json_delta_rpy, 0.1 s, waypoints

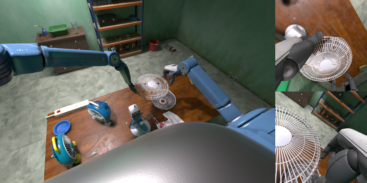R 649 -548 414, 1 0 -100, 100 -7 1, 34, tips 17 28 177, 20 106 178, 9 62 103, -14 57 92, -30 56 83. L 681 -326 545, -8 -96 -28, -2 -28 96, 42, tips 79 -148 106, 38 -204 138, 7 -218 145, -25 -206 138, -56 -174 121. Camera 130 -37 1095, 58 -26 -77, -42 -91 0

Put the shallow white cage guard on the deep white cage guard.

{"right": {"position": {"x": 5.4, "y": -12.1, "z": 0.7}, "rotation": {"roll": 0.2, "pitch": -0.2, "yaw": 1.0}, "grip": 0.24, "thumb": {"thumb_x": 4.2, "thumb_y": 0.8, "thumb_z": 0.1}, "index": {"index_x": 1.4, "index_y": -3.5, "index_z": -0.3}, "middle": {"middle_x": -0.1, "middle_y": 0.3, "middle_z": -0.4}, "little": {"little_x": 0.2, "little_y": 0.1, "little_z": -0.3}}, "left": {"position": {"x": -0.4, "y": -31.1, "z": 0.0}, "rotation": {"roll": -2.4, "pitch": -0.1, "yaw": -1.0}, "grip": 0.20, "thumb": {"thumb_x": 0.2, "thumb_y": -0.2, "thumb_z": 0.0}, "index": {"index_x": 0.0, "index_y": -0.1, "index_z": -0.1}, "middle": {"middle_x": 1.0, "middle_y": 16.0, "middle_z": 15.9}, "ring": {"ring_x": 0.0, "ring_y": -0.1, "ring_z": -0.1}, "little": {"little_x": 0.0, "little_y": -0.1, "little_z": -0.1}}}
